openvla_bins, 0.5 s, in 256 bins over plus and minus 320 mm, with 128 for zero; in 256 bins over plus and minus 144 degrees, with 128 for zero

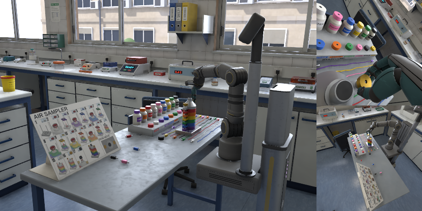R 224 -33 1889, -2 97 24, -3 -24 97, 20, tips 13 22 104, 18 56 106, 3 54 105. Base. Camera 606, 1 -97 -24

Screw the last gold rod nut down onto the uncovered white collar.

128 128 128 128 133 129 16 128 128 128 128 128 128 128 128 128 128 128 128
